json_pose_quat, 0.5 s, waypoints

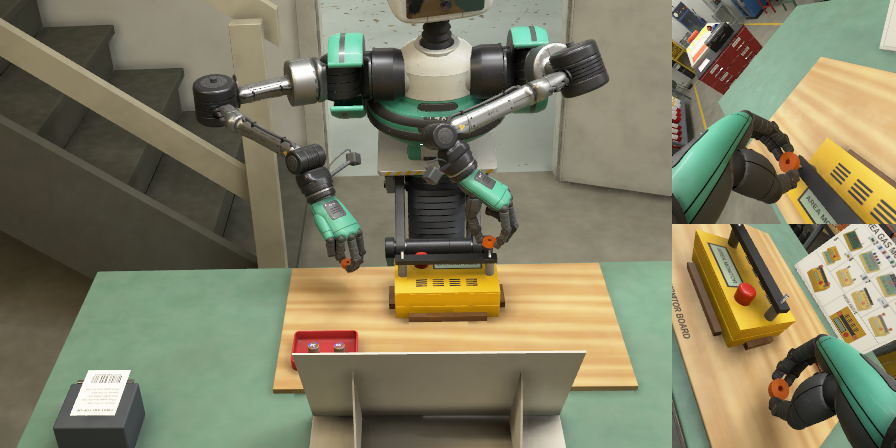R 496 -192 80, 1 1 -100, 80 60 2, 18, tips 14 28 124, 25 61 126, 6 62 125, -9 40 59, -21 40 53. L 533 82 153, 0 0 -100, -33 -95 0, 18, tips 17 -31 124, 24 -66 125, 7 -64 125, -10 -43 56, -22 -42 51. Base. Camera 2077 -63 1151, -85 -8 -53, -6 100 -6
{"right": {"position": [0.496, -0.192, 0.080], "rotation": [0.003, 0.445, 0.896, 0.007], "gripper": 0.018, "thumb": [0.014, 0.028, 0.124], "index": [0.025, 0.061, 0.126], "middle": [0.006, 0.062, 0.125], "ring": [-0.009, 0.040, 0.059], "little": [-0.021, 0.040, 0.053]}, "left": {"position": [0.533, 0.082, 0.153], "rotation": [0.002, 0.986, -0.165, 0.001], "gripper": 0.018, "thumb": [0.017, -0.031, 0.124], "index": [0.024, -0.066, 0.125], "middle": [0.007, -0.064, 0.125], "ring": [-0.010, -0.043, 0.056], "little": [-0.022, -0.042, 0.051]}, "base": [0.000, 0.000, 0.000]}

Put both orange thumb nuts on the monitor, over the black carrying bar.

{"right": {"position": [0.520, -0.131, 0.149], "rotation": [0.005, -0.010, 1.000, 0.011], "gripper": 0.004, "thumb": [0.017, 0.050, 0.118], "index": [0.022, 0.049, 0.122], "middle": [0.006, 0.053, 0.122], "ring": [-0.010, 0.041, 0.057], "little": [-0.021, 0.041, 0.052]}, "left": {"gripper": 0.004, "thumb": [0.018, -0.050, 0.117], "index": [0.023, -0.056, 0.122], "middle": [0.006, -0.055, 0.121]}}
